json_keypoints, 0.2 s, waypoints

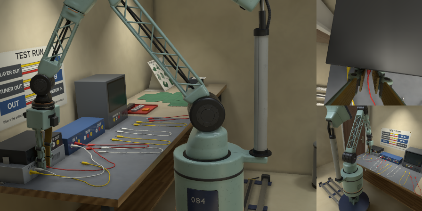R 219 -648 853, 0 -11 -99, -100 2 0, 22. Base. Camera 1545 311 1434, -92 -31 -23, -31 95 -5
{"arm": {"points": [219.7, -635.6, 972.3, 240.2, -648.9, 853.0, 198.5, -648.0, 853.0]}, "base": [0.0, 0.0, 0.000]}

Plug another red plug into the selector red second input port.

{"arm": {"points": [210.9, -632.4, 994.1, 231.5, -645.6, 874.8, 189.7, -644.7, 874.8]}, "base": [0.1, 0.0, 0.000]}
